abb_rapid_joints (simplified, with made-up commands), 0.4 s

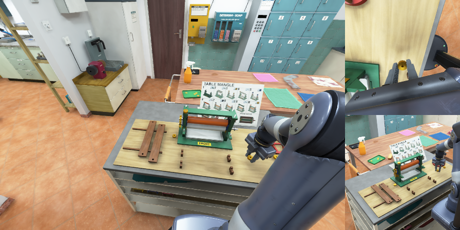R joints 25 26 98 0 56 -139, 417 -164 89, 0 0 -100, -91 -41 0, 24. Torso joints 488. Base. Camera 24 164 662, 75 10 -66, 14 -99 0
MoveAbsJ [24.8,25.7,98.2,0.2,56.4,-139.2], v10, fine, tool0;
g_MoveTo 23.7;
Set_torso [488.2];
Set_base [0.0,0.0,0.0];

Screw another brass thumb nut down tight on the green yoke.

MoveAbsJ [23.6,21.2,92.1,0.1,66.9,-140.8], v200, fine, tool0;
g_MoveTo 14.0;
Set_base [0.0,-0.1,0.0];
